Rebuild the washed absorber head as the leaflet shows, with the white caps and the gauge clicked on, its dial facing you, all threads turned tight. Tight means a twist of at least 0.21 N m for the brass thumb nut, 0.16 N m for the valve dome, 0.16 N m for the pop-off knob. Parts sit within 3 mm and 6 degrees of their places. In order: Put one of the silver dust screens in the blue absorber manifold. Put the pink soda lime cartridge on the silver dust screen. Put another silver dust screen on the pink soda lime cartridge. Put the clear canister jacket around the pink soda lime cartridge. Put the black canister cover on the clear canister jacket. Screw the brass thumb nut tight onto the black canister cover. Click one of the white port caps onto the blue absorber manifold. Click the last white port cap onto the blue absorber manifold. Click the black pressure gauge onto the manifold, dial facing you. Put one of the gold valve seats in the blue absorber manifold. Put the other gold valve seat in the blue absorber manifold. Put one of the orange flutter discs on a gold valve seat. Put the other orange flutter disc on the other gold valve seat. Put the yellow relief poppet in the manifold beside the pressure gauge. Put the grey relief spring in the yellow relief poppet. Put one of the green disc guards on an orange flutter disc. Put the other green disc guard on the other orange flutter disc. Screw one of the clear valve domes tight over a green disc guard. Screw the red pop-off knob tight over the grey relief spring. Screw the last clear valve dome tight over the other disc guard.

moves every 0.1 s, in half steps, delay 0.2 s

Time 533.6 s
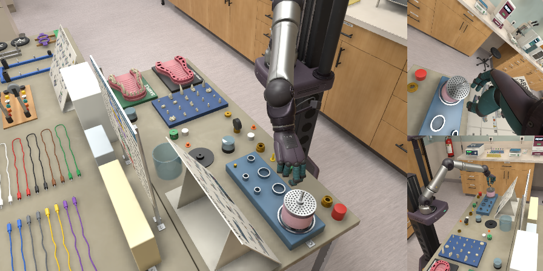C542 R552674400500600499521499402034t515522624i524572625m506571625r490540566l478539560e559593509

Rt499485501i500518499m500511500r500499505l501500501
Rt499465498i499535495m500528498r498509529l501498514
Rt499453488i497548485m499544491r495543547l497520540
Rt499461484m498545484r494577535l492562538
Rt499476485i498521487r497574508l488583507
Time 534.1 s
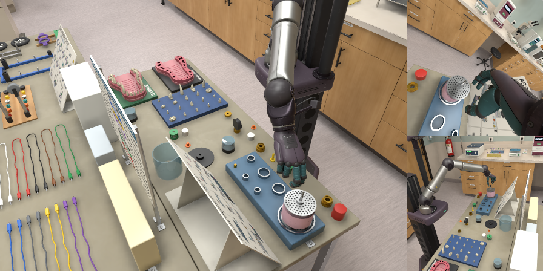C542 R552674400500600499521499402083t514497625i524599623m506592625r489543587l480537570e559593509

Rt501490492m499514491r502545491l493559486
Rt502495495i500504497l500523484
Rt501498497r502508495l501508491
R495498513500502500500t500507506i500489510m500488510r501491508l503498502
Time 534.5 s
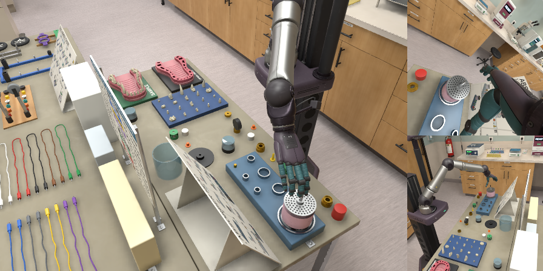C542 R552674400500600499521499402096t514465608i521629607m504630609r486625608l468619590e559593509

R483500532500504500500t500512509i500488510r501491509l502492508
R464502559500508500500t500511509m500489508r500490508
R446504584500512500500i500497501m500499500e488460551
R431506604500514500500t500498498i500497501m500499499e485454565
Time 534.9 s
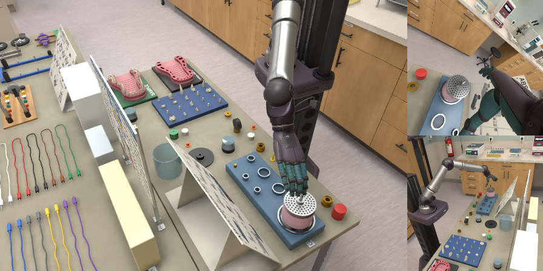C542 R551675403500600499520499402096t515472614i521619616m504620618r488620614l472616593e559591512

R424508616500516500500t500495496i500498501m500498501
R419510623500518500500t500499499
R419510625502520501500t500501501
R418510627502520501500t500502501
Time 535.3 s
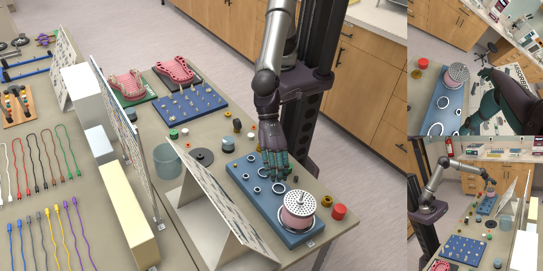C542 R538676421500600499511499401096t515473614i521616618m504617619r487617616l472614595e556583524

R419510625502520501500t500503501
R419510625500520500500t500503502
R417510624500520500500t500505502i500497501m500498500
R417510624500522500500t500501501i500500501m500501500
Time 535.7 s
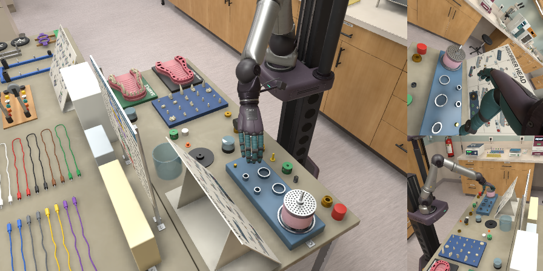C542 R526678439499600499501499400096t515476616i521616618m504616619r487617616l472614595e552577536

R413512623503522499500t500503501i500499500m500499500e494482554
R405512611503522499500t500499500i500501500m500501500e489490539
R391514592502522501500
R378516559500522500500
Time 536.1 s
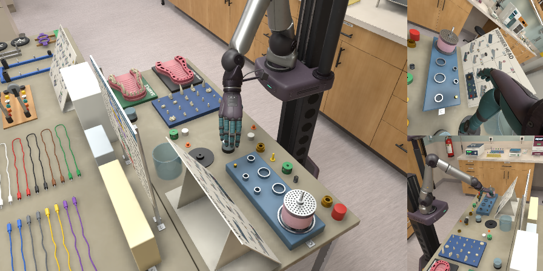C542 R512680458500600499489499401096t515479618i521615618m504616619r487617616l472614595e551574546

R366518525500520500500
R362520491500520500500
R360518469500520500500
R363520455502520501500
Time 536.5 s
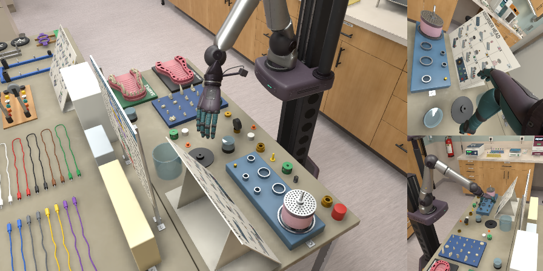C542 R493682467500600500477500403096t515478617i521616618m504616619r487617616l472614595e542578544

R364520451500520500500
R372528450499518502500e439572426
R380540455499518502500e439578431
R407552463499514502500
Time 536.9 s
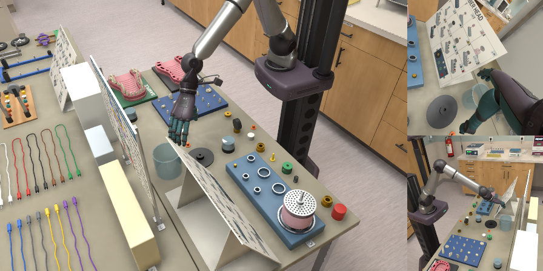C542 R470686460501600501467501406096t515478617i521616618m504616619r487617616l472614595e531588533

R440560477499510502500
R471550491499506502500
R489532500
hold
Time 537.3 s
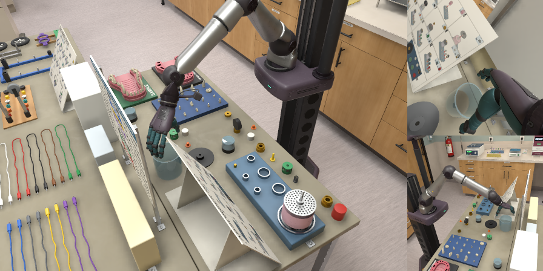C542 R455694454501600501460501408096t515478617i521616618m504616619r487617616l472614595e524598526

hold
hold
hold
R502514501
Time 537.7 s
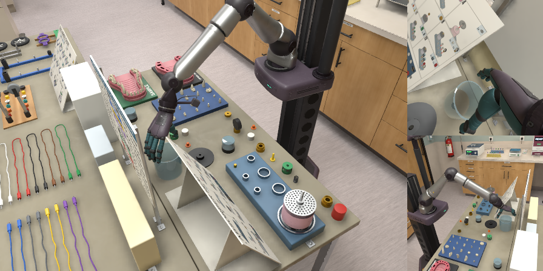C542 R454697454500600501459500409096t515478617i521616618m504616619r487617616l472614595e523599526

R502528501
R502544501
R501546503498500499500
R501534503
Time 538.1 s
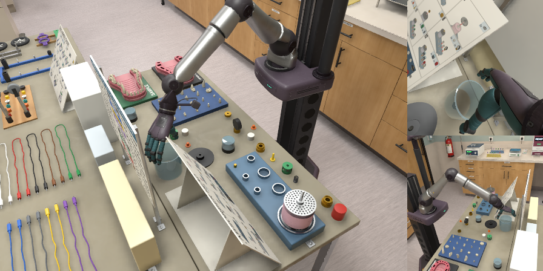C542 R455701453500600501459500409096t515478617i521616618m504616619r487617616l472614595e521600525

R500518504
hold
hold
hold
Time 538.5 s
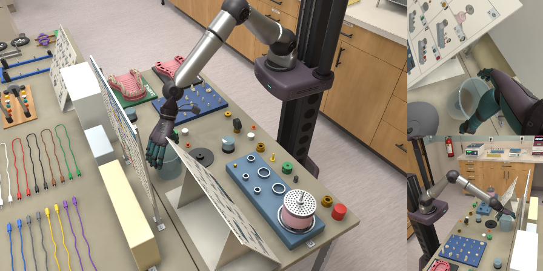C542 R455706453500600500459500409096t515478617i521616618m504616619r487617616l472614595e519602525

R501502503t500505503i500494503m500495503r500495503l500496504
R501506503
Ri500495503m500495503r500496503l500496503
Ri500497503m500495503r500496503l500496503
Rt500504502i500496502r500495503l500496503
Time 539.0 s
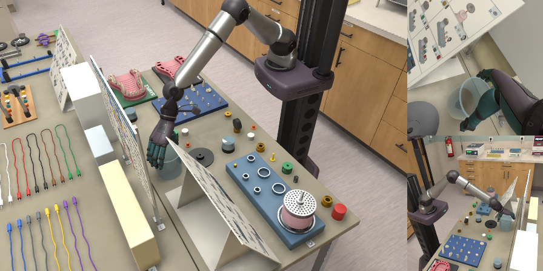C542 R455707453500600500459500409096t515482620i521610621m504611622r487612619l472610598e519603525

Rt500504502i500494503m500495502r500494502l500496503
Rt500504502i500497501m500495501r500494501l500494503
Rt500499500i500501500m500495501r500495500l500495503
Rt500499499m500495500r500495500l500498501
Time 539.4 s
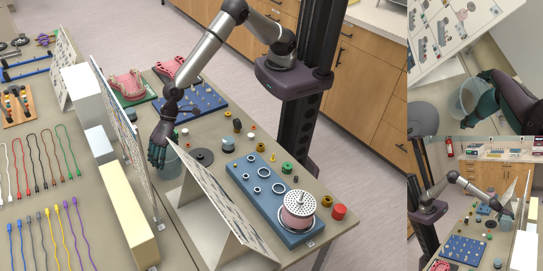C542 R455707453500600500459500409096t515485622i521607623m504605625r487605622l472604602e518603525

Rt500503501i500499500m499500500l500498501
Rt500511503i500494502m500499500r500499500
Rt500518505i500492503m500498501
Rt500520505i500491503m500495501r500497501
Rt500517504i499489503m500494501r500495501
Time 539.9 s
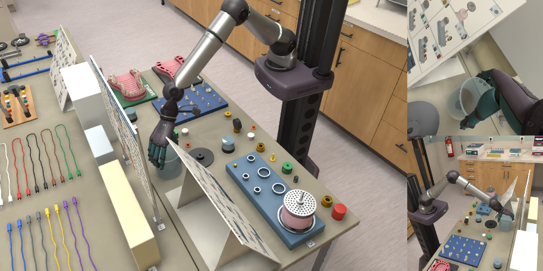C542 R455707454500600500459500409096t515487622i521608623m504604625r487602621l472600604e519603525

R502496501r500496501
R501492503i499490503
R501484503
R501476503
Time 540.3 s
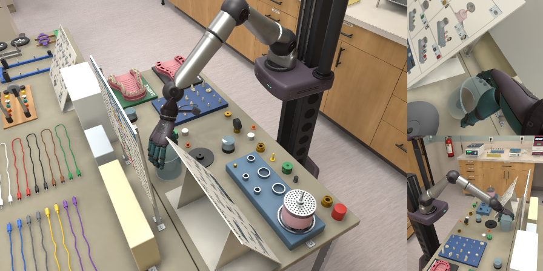C542 R455706453500600500459500409096t515487623i521606624m504604626r487601622l472600604e519603525

R501470503
R502470501
R501476503
hold
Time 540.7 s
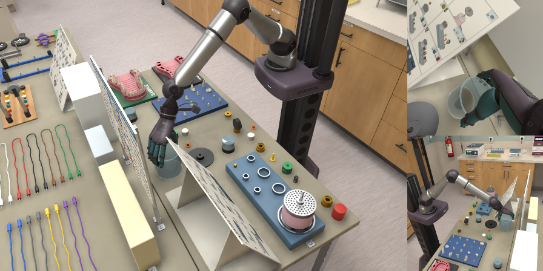C542 R455703453500600500459500409096t515487623i521607624m504604626r487601622l472600604e520601526

R501492503
hold
Rt498517504m501494501r501497500
hold
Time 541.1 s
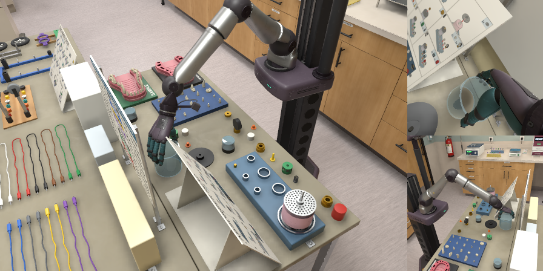C542 R455701453500600500459500409096t515487623i521607624m504604626r487601622l472600604e521600526

R501484503
R501462503500498500500
R501430503500496500500
R501398503500492500500
R507374503500490500500e541460512
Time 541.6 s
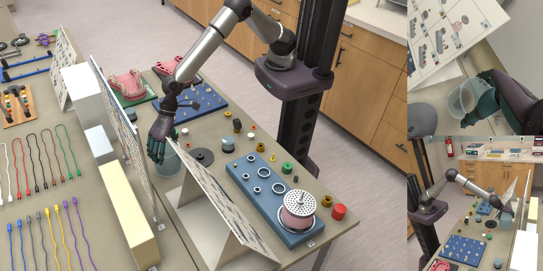C542 R455698453500600500459500409096t514486622i521607624m504604626r487601621l472600604e522599526

R517360505500488500500
R541364505500488500500
R572380507500486500500
R603406510500486500500t500517504m501494500r501496501
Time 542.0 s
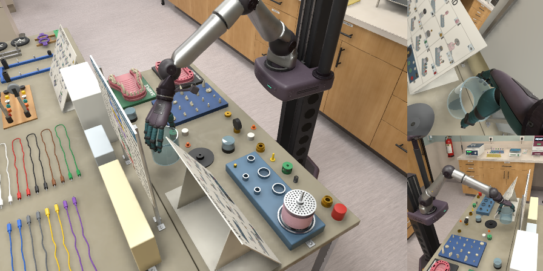C542 R456679453500600500464500407096t514486622i521607624m504604626r487601621l472600604e529591529

R629436512502486501500
R640458510502486501500
R647472508500486500500
R647480498500484500500
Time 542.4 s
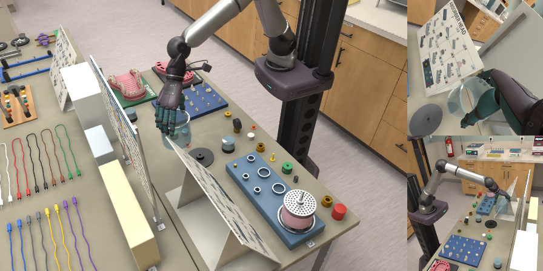C542 R472665454500600500471500404096t514486622i521607624m504604625r488601622l472600604e542581536

R647482482500484500500
R640484460500484500500
R632484438500484500500
R621486421500486500500e536500473
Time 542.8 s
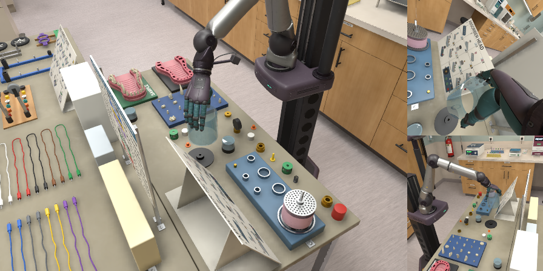C542 R495661453499600500480500402096t515486622i521607624m504604625r488601622l472600604e553575542

R614486407500486500500
R610488401500486500500
R609488397501484498500
R605488397500484500500
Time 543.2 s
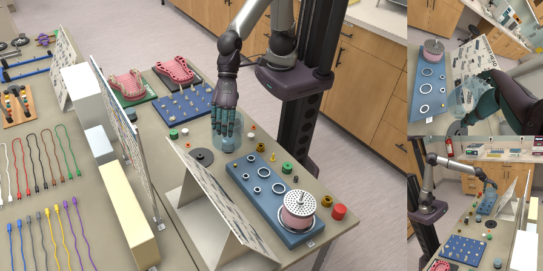C542 R517659438499600500489500401096t515486622i521607624m504604625r488601622l472600604e558575537

R606488395500484500500
R606488395500486500500
R607488396498486499500
R606488395498488499500
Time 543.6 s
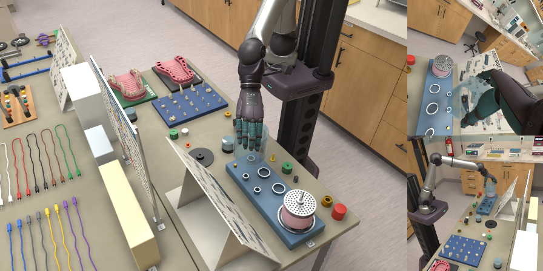C542 R532658423499600501497501400096t515486622i521607624m504604625r488601622l472600604e561579527

R605488397498488499500
R605494397500488500500e537558418
R605502397500488500500
R589528415500488500500
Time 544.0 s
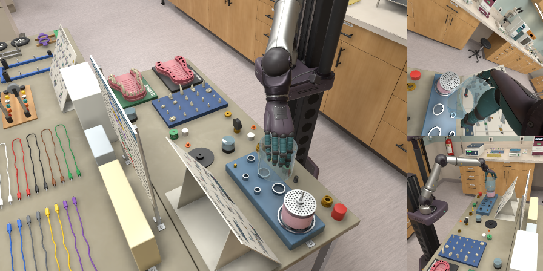C542 R551656403500600501505501400096t515486622i521607624m504604625r488601622l472600604e565587515

R561564444
R529588475t501516504m500494501r500496501
R511588494
R504566500
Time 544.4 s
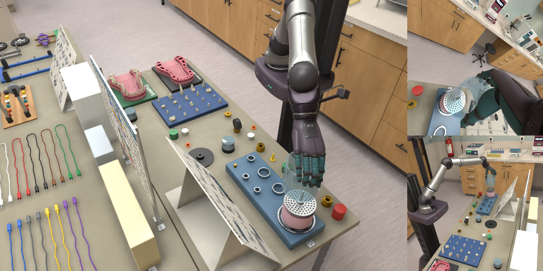C542 R562665392500600502510502400096t515486622i521607624m504604625r488601622l472600604e569596505

R503538503
Rt498516504r500498500
R500500504497500501500
hold
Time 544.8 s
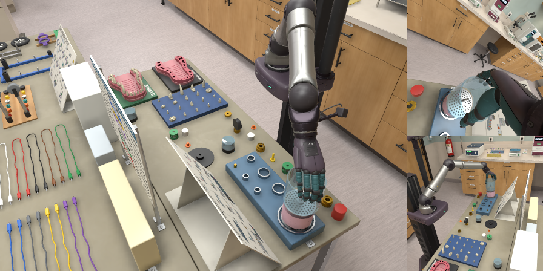C542 R563673391500600501510501400096t516486622i521607624m504604626r487601622l472600604e568598503

hold
hold
R501498503
R501500503502500501500t499517504r501497501
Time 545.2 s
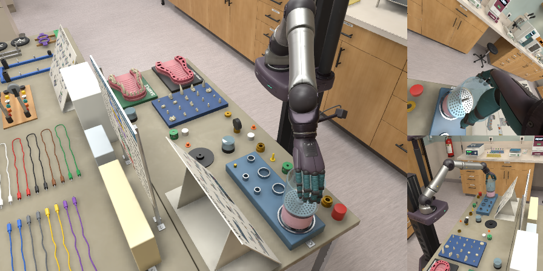C542 R563673392499600500510500400096t515486622i521607624m504604626r487601622l472600604e568597504

R501502503
R501504503
R501506503
R501506503
R501506503
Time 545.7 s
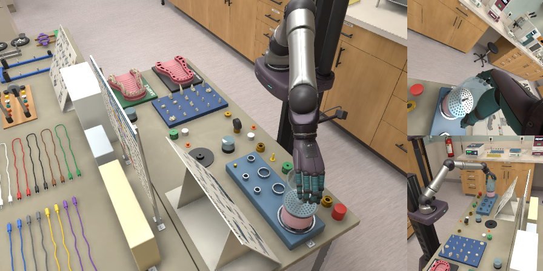C542 R563674392499600501510501400096t515486622i521607624m504604626r488601622l472600604e568598503

R501506503
hold
hold
hold
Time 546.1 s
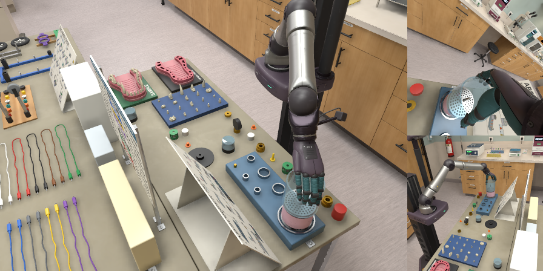C542 R563676391499600501510501400096t515486622i521607624m504604626r488601622l472600604e568598503

hold
R501508503
R501520503
R501534503
R501540503
R500546504
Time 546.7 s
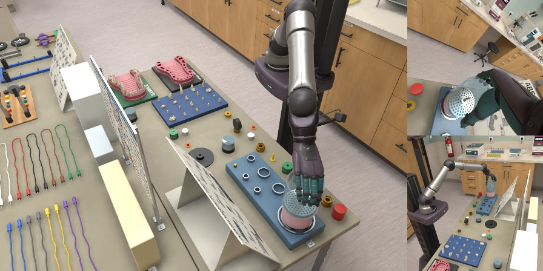C542 R563678391499600501510501400096t515486622i521607624m504604626r488601622l472600604e568599502

R501548503
R500550504
R501548503
R501544503
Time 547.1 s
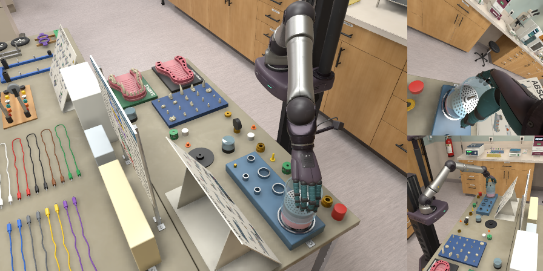C542 R563686391499600501510501400096t515486622i521607624m504604626r488601622l472600604e567602500

R501540503
R501534503
R501528503
hold
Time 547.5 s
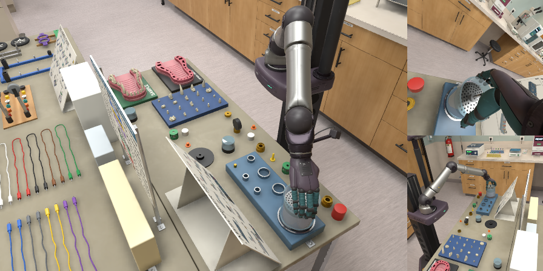C542 R563693391499600501510502401096t515486622i521607624m504604626r488601622l472600604e567604498

hold
hold
hold
hold
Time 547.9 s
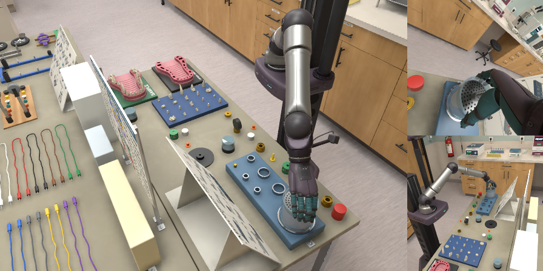C542 R563696391499600501510501400096t515486622i521606624m504604626r487601622l472600604e566605497

Rt499512503i499493502m501495500r500498500
Rt500504501i500498501m500498500r500499500
Rt500499499i500501499m500501500r500501500l500501499
R501494503t500497498i500503498m500504499r500503500l500503498
R500474504t500496497i500504497m500506498r500506499l500506497
R500448504t499493496i500509494m500510495r500513495l500508495
R500412504t500496498i500511493r500511495l500507495
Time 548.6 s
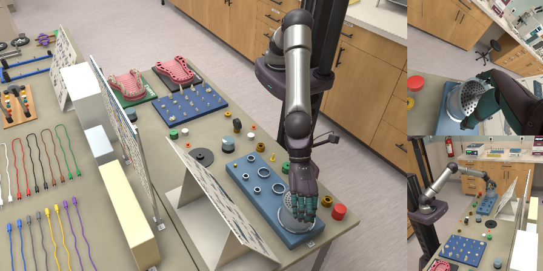C542 R563696391499600501510501400096t515482620i521608623m504607625r487604622l472604602e566605498

R497390507i500505496r500507496
R475398527t501500500i500500499l500506496e500454539
R453424548i500498502e486450546
R453456548i500498501e484462537
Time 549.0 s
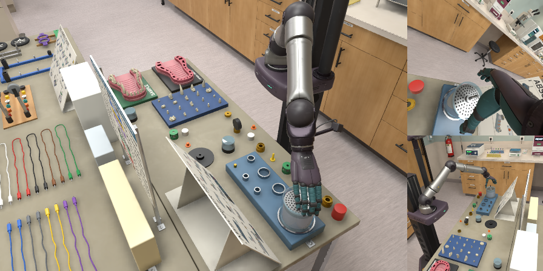C542 R561679393499600501510501400096t515478618i521616618m504615620r487615616l472610598e567599502

hold
R493492512500498500500
R500498504
hold
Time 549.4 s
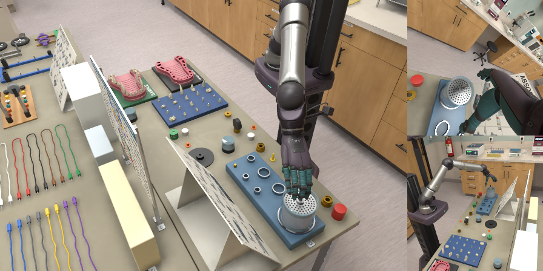C542 R556676398499600501510501401096t515478618i521614619m504615620r487616616l472612597e565594507

hold
hold
Rt500502501i501498502m500499500r500491502l500499500
Rt500505503i502495504m501496502r500461501l501479509
Rt500509505i502492505m502493504r501435479l504444502
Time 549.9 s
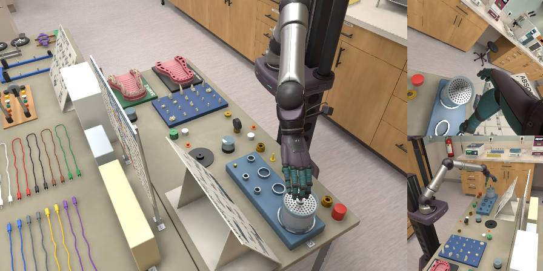C542 R556676398499600501511501401096t515479618i522614619m504615620r487613617l472611598e565594507

Rt500508504m502493504r502441453l507433474
Rt500505502r504469453l505456453
Rl503486464
hold
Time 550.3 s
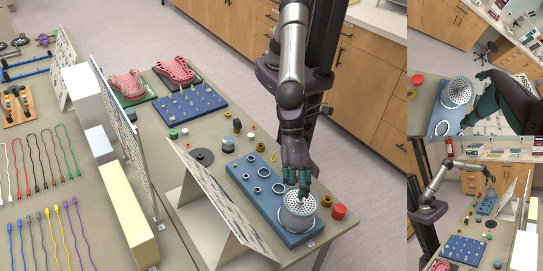C542 R556676398499600501510501401096t515488623i523607624m506607625r490541576l479539576e565594507

Rr500500498l500501496
Rr500500498l500500498
hold
hold
R487506516t500514501i500490501m500489500
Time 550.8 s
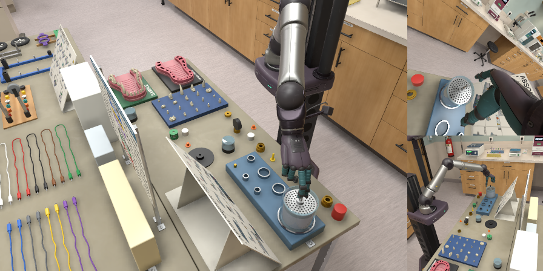C542 R556676398499600501511501401096t515488623i523606624m506607625r490540566l478539560e565594507

R470514533t500517501i500488501m500487500
R445524558t500515500i500487500m500487500
R426532574t500513500i500488500m500487500
R414538587500498500500t500508500i500487500m500488500
